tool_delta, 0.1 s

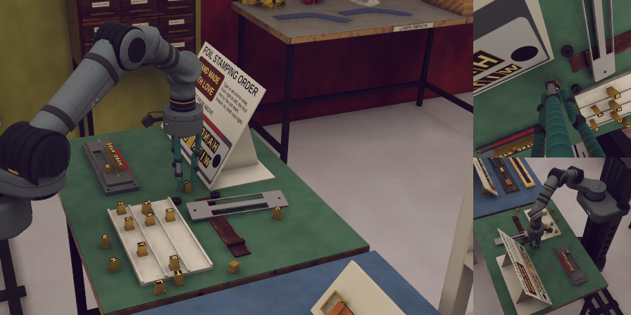R -118 826 1446, 0 100 -1, 67 -1 -74, 35. Base. Camera 853, 1 47 88, 100 -2 0

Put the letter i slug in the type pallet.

R500500512500501500494 B500500500
